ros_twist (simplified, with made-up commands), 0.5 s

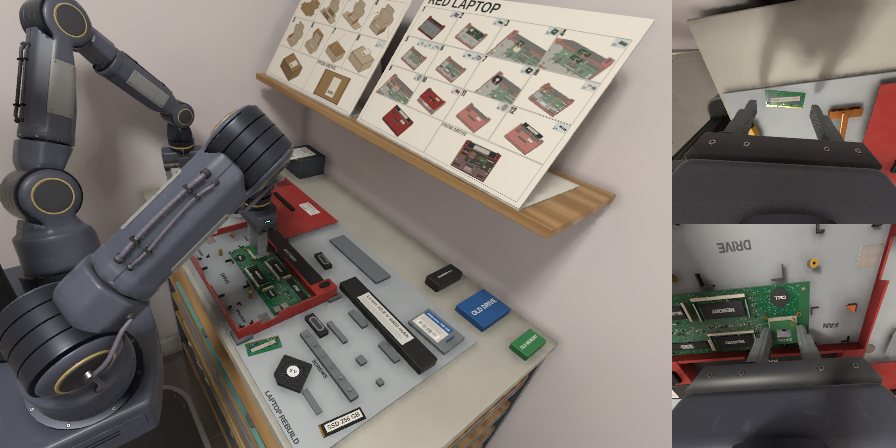R 447 49 45, 0 0 -100, -1 100 0, 37. L 388 409 51, 0 0 -100, 98 -21 0, 77. Base. Camera 134 -632 620, 53 64 -55, 81 -58 10

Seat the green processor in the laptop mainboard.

right_twist: {linear: {x: 0.000, y: -0.003, z: -0.010}, angular: {x: 0.01, y: -0.01, z: 0.00}}
right_gripper: {position: 0.035}
left_twist: {linear: {x: 0.000, y: 0.000, z: 0.000}, angular: {x: 0.00, y: 0.00, z: 0.00}}
left_gripper: {position: 0.077}
cmd_vel: {linear: {x: 0.000, y: 0.000}, angular: {z: 0.000}}
